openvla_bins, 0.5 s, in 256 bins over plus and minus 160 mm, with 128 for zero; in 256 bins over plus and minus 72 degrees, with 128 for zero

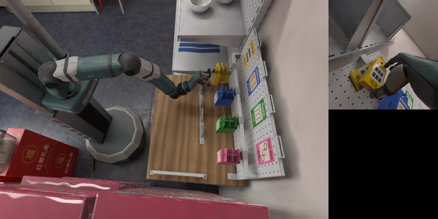R 270 -172 931, 100 7 -5, 1 -64 -77, 52, tips 15 1 125, 15 91 126, 7 44 65. Base. Camera 981, -7 -41 -91

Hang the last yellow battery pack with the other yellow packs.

136 129 129 128 128 129 97 128 128 128 128 128 128 128 128 128 128 128 128
